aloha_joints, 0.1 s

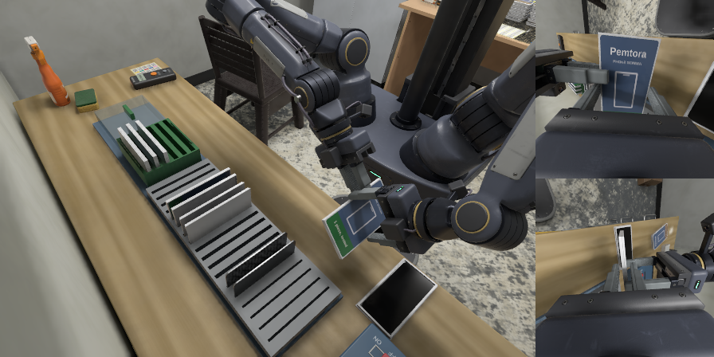R joints 15 57 64 116 -63 31 83, 357 126 967, 0 71 -71, 1 71 71, 19. L joints -10 25 -32 116 43 61 -48, 385 160 947, 0 -72 -70, 0 70 -72, 85. Torso joints 507. Base. Camera 777 316 1449, -45 -52 -73, -77 64 2
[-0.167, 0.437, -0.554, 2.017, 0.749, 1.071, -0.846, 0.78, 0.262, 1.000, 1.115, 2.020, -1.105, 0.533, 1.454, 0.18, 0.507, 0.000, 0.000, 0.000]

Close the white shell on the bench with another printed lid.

[-0.156, 0.446, -0.556, 2.015, 0.746, 1.067, -0.860, 0.70, 0.276, 0.996, 1.129, 2.021, -1.092, 0.544, 1.442, 0.22, 0.507, 0.000, 0.000, 0.000]
